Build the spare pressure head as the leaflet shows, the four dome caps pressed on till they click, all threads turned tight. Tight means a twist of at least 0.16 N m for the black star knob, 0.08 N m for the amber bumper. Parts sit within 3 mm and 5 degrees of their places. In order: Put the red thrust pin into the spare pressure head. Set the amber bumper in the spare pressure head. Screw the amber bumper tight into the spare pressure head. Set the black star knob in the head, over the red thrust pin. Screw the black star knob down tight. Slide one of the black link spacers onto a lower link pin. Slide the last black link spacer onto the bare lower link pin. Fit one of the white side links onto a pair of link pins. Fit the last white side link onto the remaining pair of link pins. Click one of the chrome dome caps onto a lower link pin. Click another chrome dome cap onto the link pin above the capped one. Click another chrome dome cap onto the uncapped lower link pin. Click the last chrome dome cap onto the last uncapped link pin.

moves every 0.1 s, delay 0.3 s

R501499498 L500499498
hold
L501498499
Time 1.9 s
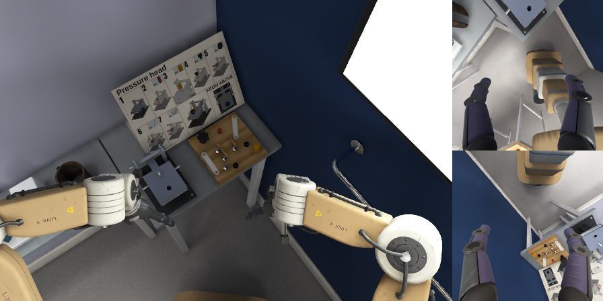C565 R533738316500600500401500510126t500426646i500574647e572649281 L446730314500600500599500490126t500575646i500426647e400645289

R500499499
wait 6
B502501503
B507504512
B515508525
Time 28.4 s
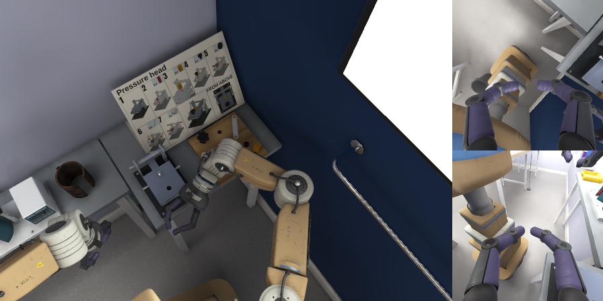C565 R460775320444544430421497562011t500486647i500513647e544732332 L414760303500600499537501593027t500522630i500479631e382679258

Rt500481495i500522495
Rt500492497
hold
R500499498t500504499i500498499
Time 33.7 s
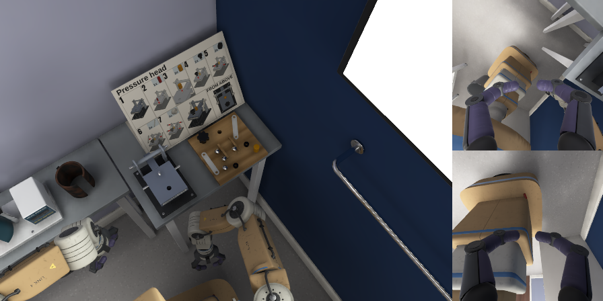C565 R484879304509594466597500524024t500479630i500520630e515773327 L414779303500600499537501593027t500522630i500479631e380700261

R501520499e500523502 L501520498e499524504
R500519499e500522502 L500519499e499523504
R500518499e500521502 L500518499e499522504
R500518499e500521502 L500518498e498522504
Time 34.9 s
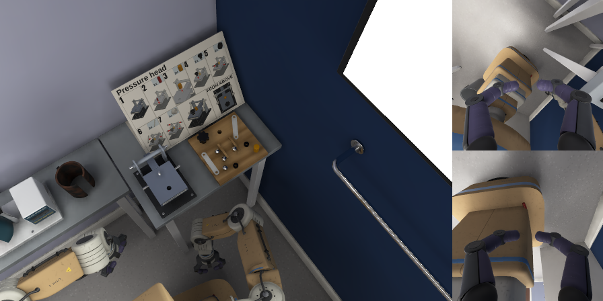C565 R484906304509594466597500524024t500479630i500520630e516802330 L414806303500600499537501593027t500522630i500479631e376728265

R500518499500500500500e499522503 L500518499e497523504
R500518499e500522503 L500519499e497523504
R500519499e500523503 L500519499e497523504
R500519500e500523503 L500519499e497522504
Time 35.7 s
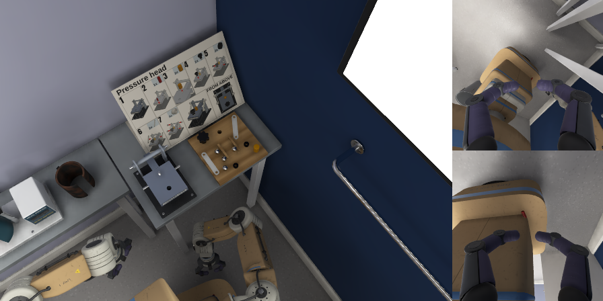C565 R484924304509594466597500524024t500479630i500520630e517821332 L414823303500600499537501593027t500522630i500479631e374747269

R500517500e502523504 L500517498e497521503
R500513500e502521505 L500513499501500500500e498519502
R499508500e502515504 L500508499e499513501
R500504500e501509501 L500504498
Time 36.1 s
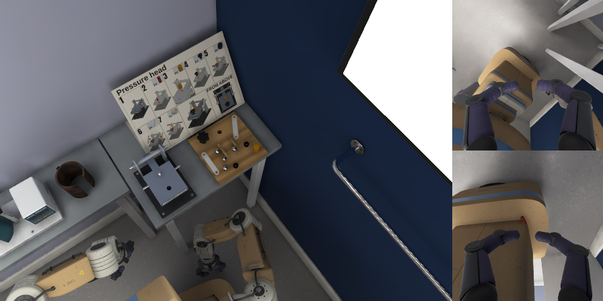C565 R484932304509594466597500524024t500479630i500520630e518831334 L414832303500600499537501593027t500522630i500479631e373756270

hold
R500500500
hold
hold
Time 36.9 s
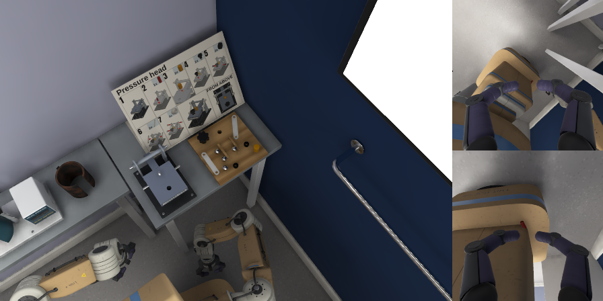C565 R484937305509594466597500524024t500479630i500520630e519837335 L414836303500600500537500593027t500522630i500479631e372762270

R502521482500507500500
R502521482501508500500
R501520482501508500500
R502521481500508501500
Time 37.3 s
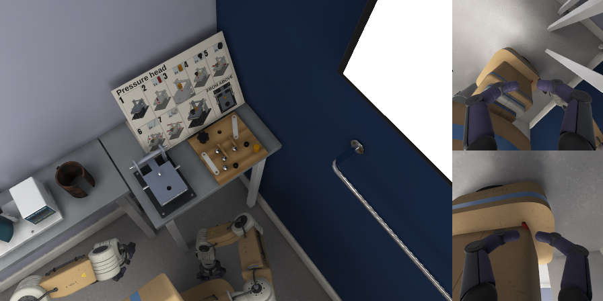C565 R484943299506594466599499516024t500479630i500520630e520842333 L414836303500600499537501593027t500522630i500479631e372762270

R502520482500508501500
R502519484501507500500
R501514487501506500500
R501508492
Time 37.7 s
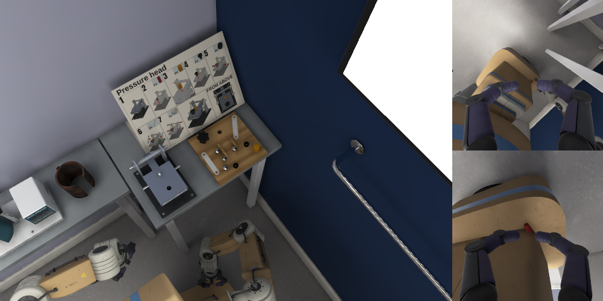C565 R484953292502594465600500504024t500479630i500520630e521849328 L414836303500600499537501593027t500522630i500479631e372762270

hold
hold
hold
hold
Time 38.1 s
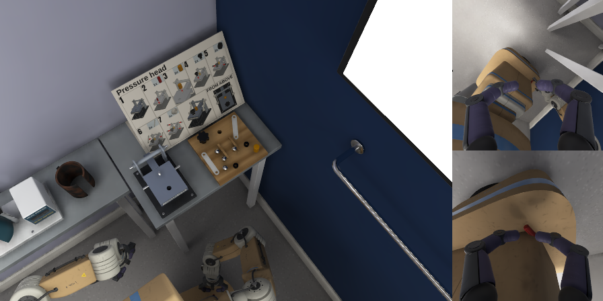C565 R485958288500594466600499497024t500479630i500520630e522854324 L414836303500600499537501593027t500522630i500479631e372762270

hold
R500499501
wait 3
R500500499t500499499i500502500
R501502497501501500500
R501503495t500499500
R501502495
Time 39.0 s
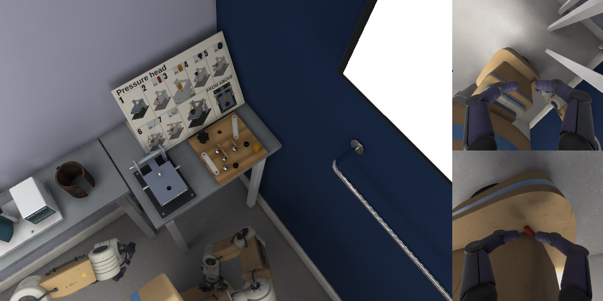C565 R485958288500594466600500498024t500479630i500520630e522854324 L414836303500600499537501593027t500522630i500479631e372762270

R500502495502500500500
R501502494
R501501494502501500500
R501501495502501500500
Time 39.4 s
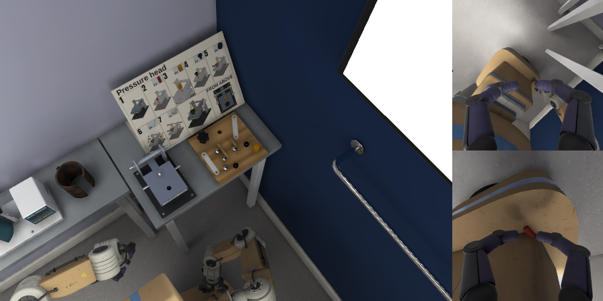C565 R485960287499594467600500497027t500478630i500521630e522855323 L414836303500600499537501593027t500522630i500479631e372762270

R500502495502501500500
R500502494502501500500
R501501494502501500500
R501501494502501500500
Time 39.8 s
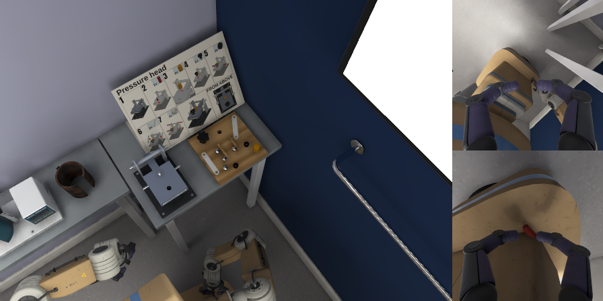C565 R485961285499595470600500496027t500478630i500521630e522856321 L414836303500600499537501593027t500522630i500479631e372762270

R501502495
R500503495501500500500
R500503496502500500500
R501504497
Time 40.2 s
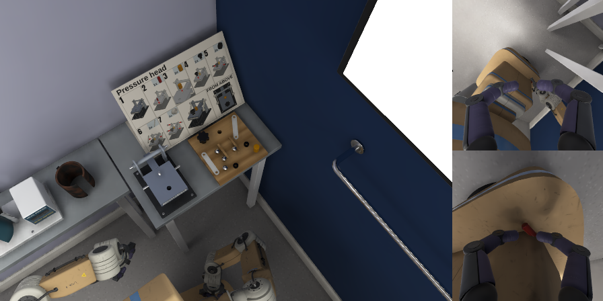C565 R485962282499596472600500494027t500478630i500521630e523857320 L414836303500600499537501593027t500522630i500479631e372762270

R501504498
R500504499
R499503499
hold
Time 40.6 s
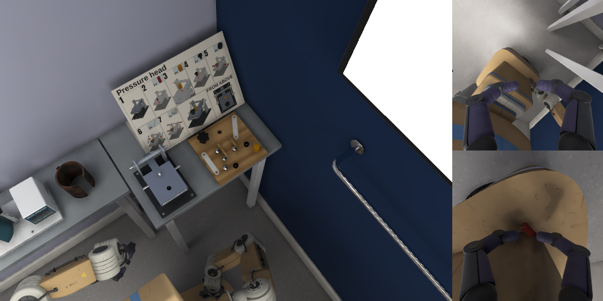C565 R486964281499597474600500494027t500478630i500521630e522859318 L414836303500600499537501593027t500522630i500479631e372762270

hold
R501499500t500502500i500499500
Rt500506500i500495500
hold
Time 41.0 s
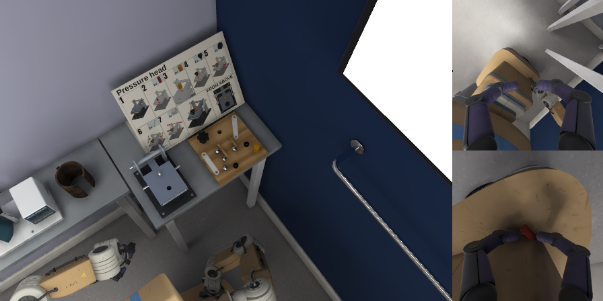C565 R485966280499597474600500494027t500478630i500521630e521859317 L414836303500600499537501593027t500522630i500479631e372762270

Ri500495500
Rt500502500i500498500
Rt500502500i500501500
Rt500503500
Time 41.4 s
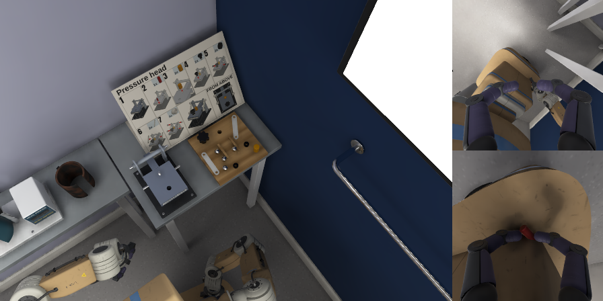C565 R486966280499597474600500494018t500483630i500518631e522859317 L414836303500600499537501593027t500522630i500479631e372762270

Rt500504500
Rt500504500
Rt500499499i500499499
Rt500500498i500495498
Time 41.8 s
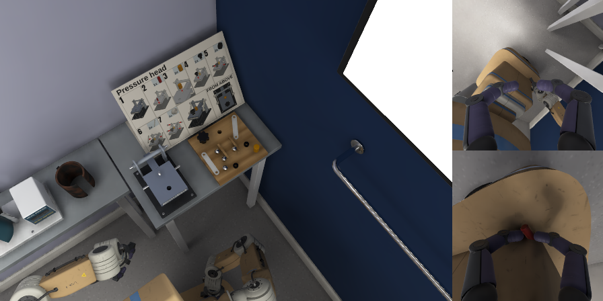C565 R486966280499597474600500494015t500486630i500518631e522859317 L414836303500600499537501593027t500522630i500479631e372762270

Rt500501498i500494498
hold
hold
Rt500502499i500497499
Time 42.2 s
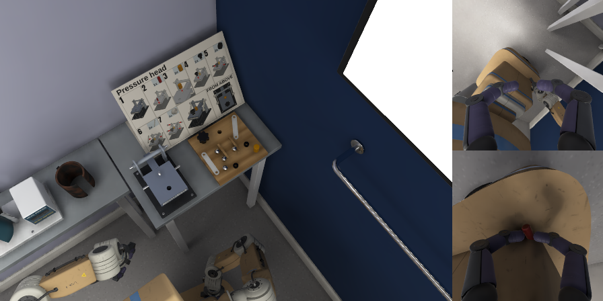C565 R486966280499597474600500494012t500487629i500516630e522859317 L414836303500600499537501593027t500522630i500479631e372762270

hold
hold
R500499500
R500499501
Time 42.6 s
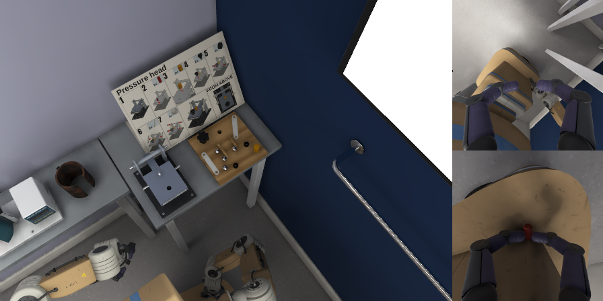C565 R486966280499597474600500494009t500488629i500514629e522859317 L414836303500600499537501593027t500522630i500479631e372762270

R500498503
R500498505i500497499
R500498507t500502499
R500497509
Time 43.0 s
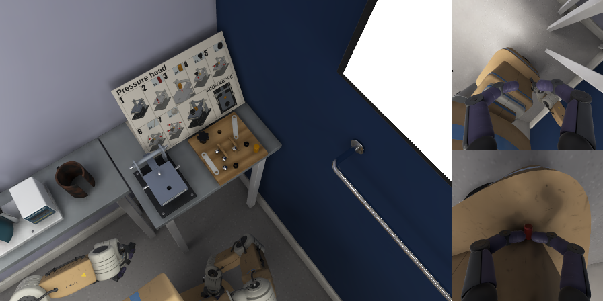C565 R486966281499597474600500494009t500488629i500514629e522859317 L414836303500600499537501593027t500522630i500479631e372762270

R500497510i500497499
R500497510
R500497510t500503499
R500498508
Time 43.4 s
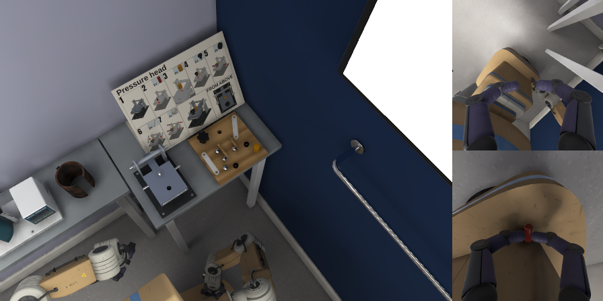C565 R486965284499597474600500494009t500488629i500513629e522858319 L414836303500600499537501593027t500522630i500479631e372762270

R500498506i500496498
R500498504
R500499503
hold
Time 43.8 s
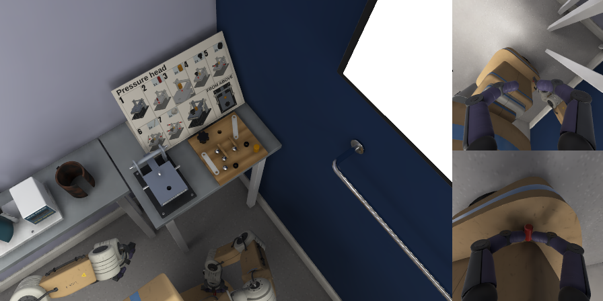C565 R486965288499597474600500494008t500489629i500514630e522857320 L414836303500600499537501593027t500522630i500479631e372762270

hold
hold
R500498500
R500497500
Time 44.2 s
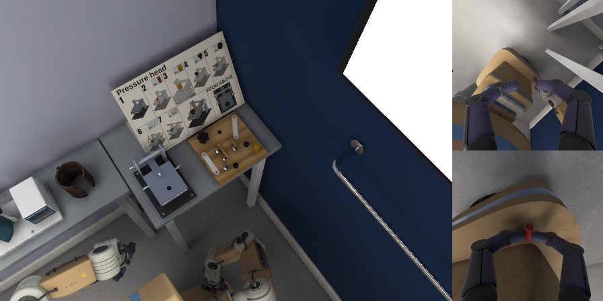C565 R486965289499597474600500494008t500489629i500514630e522857321 L414836303500600499537501593027t500522630i500479631e372762270

R501496501
R501496501
R500496501
R499495501
R500495501
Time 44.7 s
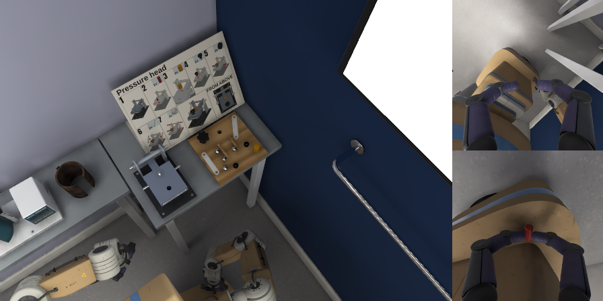C565 R486964289499597474600500494008t500489629i500514630e522856321 L414836303500600499537501593027t500522630i500479631e372762270

R500495502
R500496502
R500496501
R500497500
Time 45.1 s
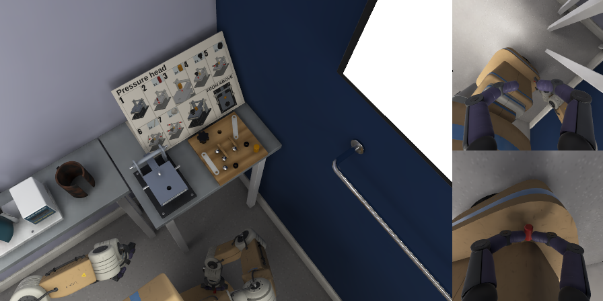C565 R486963290499597474600500494008t500489629i500514630e523856322 L414836303500600499537501593027t500522630i500479631e372762270

hold
hold
R500497500 L500498499
R500494500e500496500 L500495499e501497500
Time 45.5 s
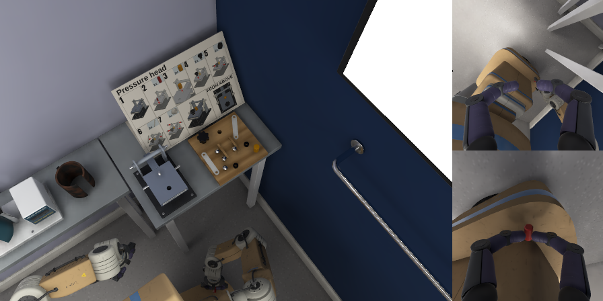C565 R486962291499597474600500494008t500489629i500514630e523855322 L414836303500600499537501593027t500522630i500479631e372762270

R500490501e500492498 L501490499e502492499
R500486500e500487497 L501485499e502487499
R500483500e499483497 L500482498e502484498
R499479500501500500500e499480497 L500479498e503481497
R500475500e501477498 L500476499501500500500e503479497
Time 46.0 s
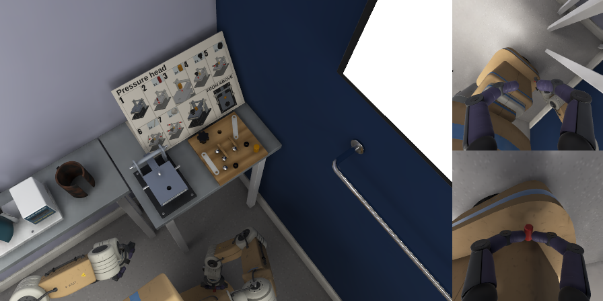C565 R486960291499597474600500494008t500489629i500514630e523853322 L414834303500600500537500593027t500522630i500479631e373760270

R500472500e502476499 L500473499e504478496
R500475500e501477498 L500475499e504479497
R500479500e499479497 L500479499e504481498
R500480499e499479497 L499480499e503482499
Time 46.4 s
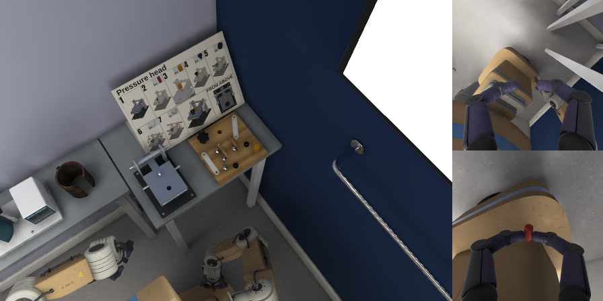C565 R485951291499597475600500494008t500489629i500514630e524845321 L414826303500600500537500593027t500522630i500479631e374752268

R500478499e500479497 L499478499e503481498
R500478500e499479497 L500479499e503480498
R500480500e499479497 L500480499e503481499
R500479499e499479497 L500479499e503481499
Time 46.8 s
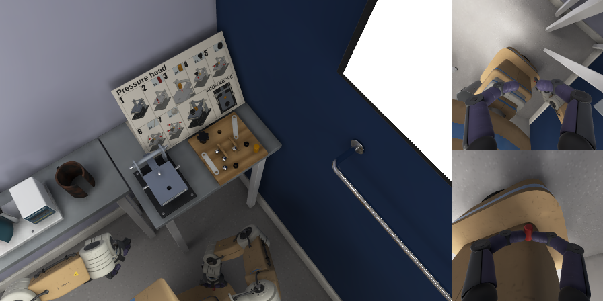C565 R485942291499597475600500494008t500489629i500514630e524836320 L414816303500600500537500593027t500522630i500479631e375743267

R500478499e499478497 L500478499e503480499
R500477499e499477497 L500478498e504480499
R500478499e499478497 L500478499e503480499
R500479499e499479497 L500479499e503481499
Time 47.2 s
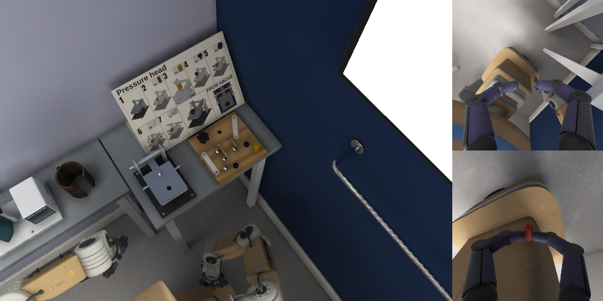C565 R485933291499597475600500494008t500489629i500514630e524827319 L414808303500600500537500593027t500522630i500479631e376734265

R500479500e499479497 L500479499e503481499
R500479500e499479497 L500480498e503481499
R500479499e499479498 L500480499e503481499
R500478499e499479498 L500479499e503481499
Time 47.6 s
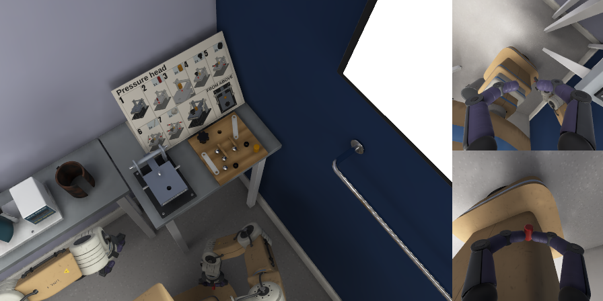C565 R485924291499597475600500494008t500489629i500514630e524818318 L414799303500600500537500593027t500522630i500479631e377725264

R500479499e499479498 L500479499e503481500
R500478499e499479498 L500478498e503481499
R501479499e499479498 L500479498e503481500
R501478499e500479498 L500479499500500500500e503481500
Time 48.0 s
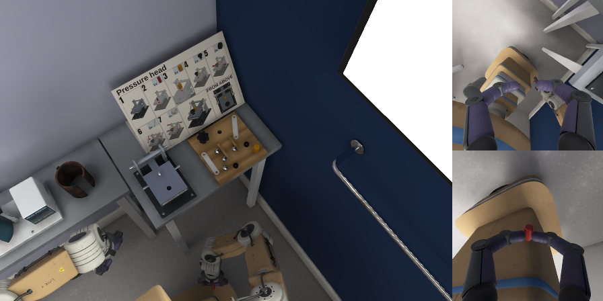C565 R485916291499597475600500494008t500489629i500514630e524809317 L414790303500600500537500593027t500522630i500479631e378717264

R500479499e499479497 L499480499e503481500
R500479500e498479497 L499480499e502481500
R500478500e498478498 L500478498e502480500
R500477499e499478498 L500477498e503479499
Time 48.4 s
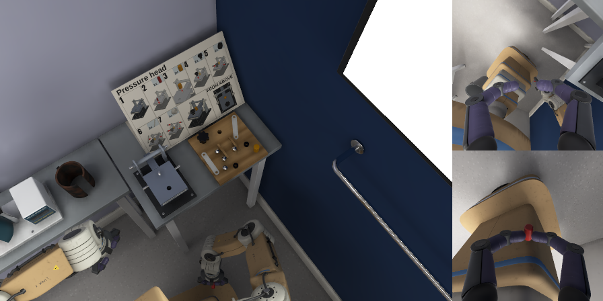C565 R486907291499597475600500494008t500489629i500514630e524800316 L414782303500600500537500593027t500522630i500479631e379708263

R500478498e499479498 L500478499e503480500
R500478499e499479498 L500479499e503481500
R500478499e499479498 L500478499e502480500
R500479499499500500500e499479498 L500479498e502481500
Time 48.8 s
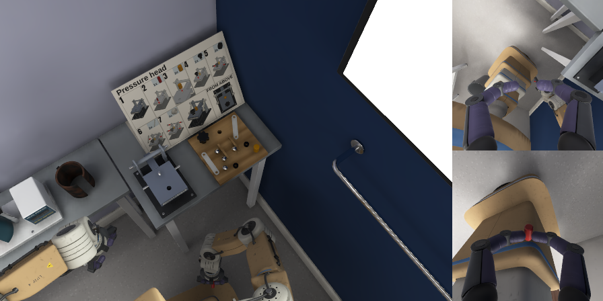C565 R486899291499597475600500494008t500489629i500514630e524791315 L414773303500600500537500593027t500522630i500479631e379699262

R500481499e498480497 L500482498e501482501
R500484499e496482495 L500486499e500484502
R500488499e497487496 L500489499e501488502
R500493498e498494498 L499493498e501495501
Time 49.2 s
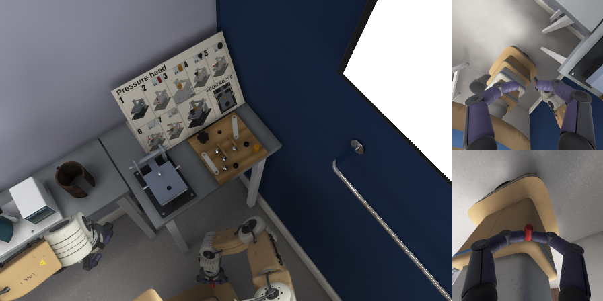C565 R486890291499597474600500494008t500489629i500514630e524782314 L414764303500600500537500593027t500522630i500479631e380691262

hold
hold
hold
hold
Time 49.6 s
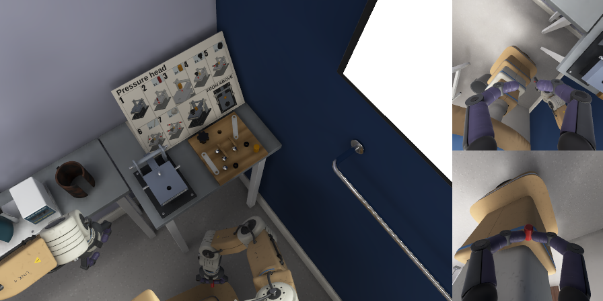C565 R486886291499597474600500494008t500489629i500514630e523777313 L414760303500600500537500593027t500522630i500479631e380686262

R505488494
R508476488500499500500
R507464490500497501500
R504456495500495501500
R501452502500494501500t500501500i500498500
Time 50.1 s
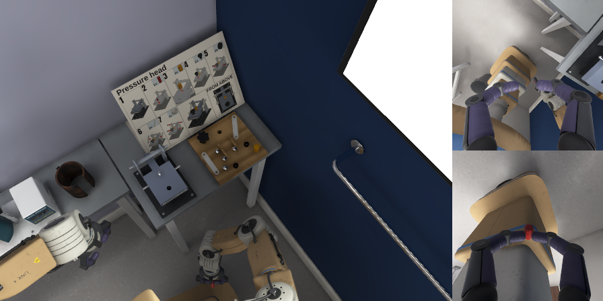C565 R486884290499597474600500494008t500489629i500514630e524776314 L414760303500600500537500593027t500522630i500479631e380686262

R497452507500493501500t500502502i500498503
R497470506t500502502
R498488502499498500500t500503501i500497501
Rt500501500
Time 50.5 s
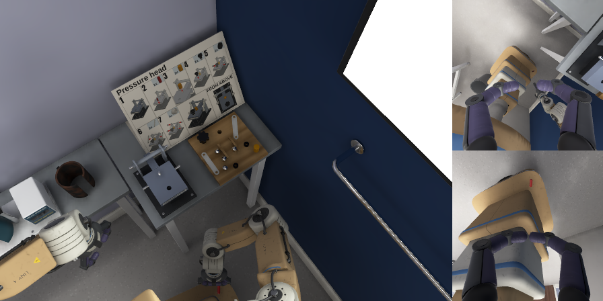C565 R488867288498597475600502500002t500491628i500510628e531768320 L414760303500600500537500593027t500522630i500479631e380686262

Rt500501499i500496498
R500500499500503500500
R501503500500510500500t500494500i500504499
R502506500499518501500t500484502i500516501
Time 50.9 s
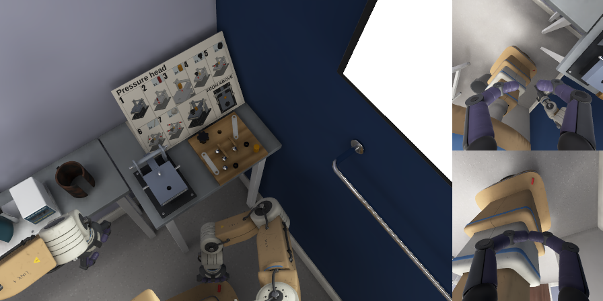C565 R488860289499597474600503504000t500494630i500508631e532764323 L414760303500600500537500593027t500522630i500479631e380686262

R503509501499526501500t500481502i500521501
R504512500498531501500t500484500
R504512501498533501500
R503512501499533501500
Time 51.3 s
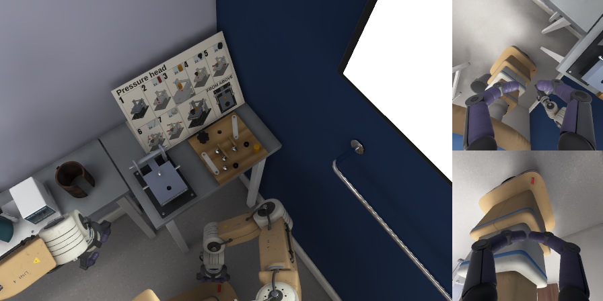C565 R488861290495596474600503491009t500486630i500512630e535766322 L414760303500600500537500593027t500522630i500479631e380686262

R503512501499533501500
R503512500499532501500
R503512500499532501500
R503512500499533502500
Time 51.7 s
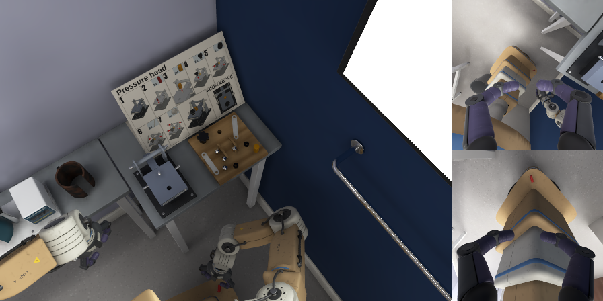C565 R489867290482596477585503447041t500471631i500528631e546770317 L414760303500600500537500593027t500522630i500479631e380686262

R503512500499533502500
R503512500499533501500
R502512501499531501500
R502511500499529501500
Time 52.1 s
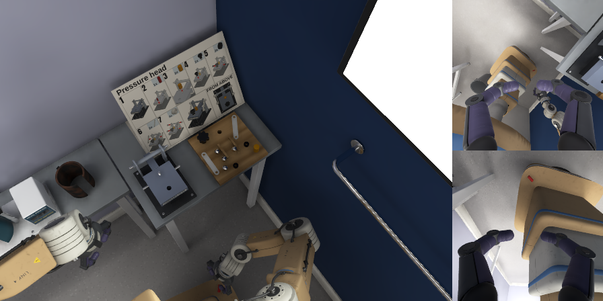C565 R490873291472595486551502414042t500470630i500528631e555774310 L414760303500600500537500593027t500522630i500479631e380686262

R502508499499524501500
R501505499499517501500
R500502499500509501500
hold
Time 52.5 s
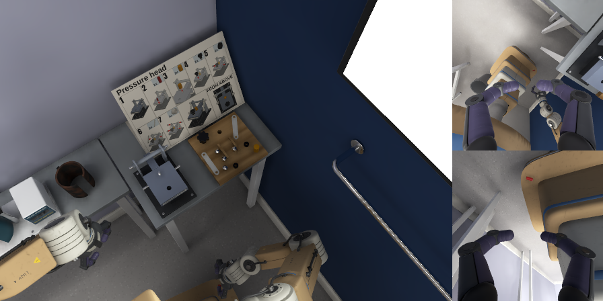C565 R491878292467594498507500400042t500470630i500528631e560778302 L414760303500600500537500593027t500522630i500479631e380686262

hold
hold
hold
hold
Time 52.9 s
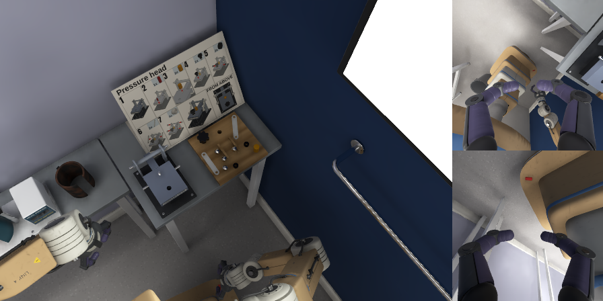C565 R491880292466594502491499400042t500470630i500528631e561780299 L414760303500600500537500593027t500522630i500479631e380686262

R499499499
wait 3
L499500498
R500501499 L499502498
R500505499e499507501 L500506499e501507501
R500510499e500513500 L500510499e501512501
R500514499e502517499 L500514499e501516501
R500517499e501520498 L499516498e500519501
